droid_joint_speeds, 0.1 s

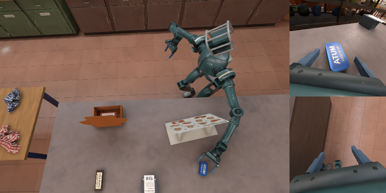R joints 95 64 -58 130 -86 107 64, 378 -248 151, 41 1 -91, 1 -100 0, 85. L joints 83 76 -92 43 -69 22 -17, 544 787 28, 78 39 -48, 45 -89 1, 110. Torso joints 302. Base. Camera 932 651 1414, -12 -40 -91, -93 38 -4

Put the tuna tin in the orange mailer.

[0.00, 0.01, 0.00, 0.00, 0.00, -0.01, -0.01, 0.23, -0.12, -0.22, 0.15, -0.37, 0.28, 0.05, -0.37, 0.00, 0.000, 0.000, 0.000, 0.00]
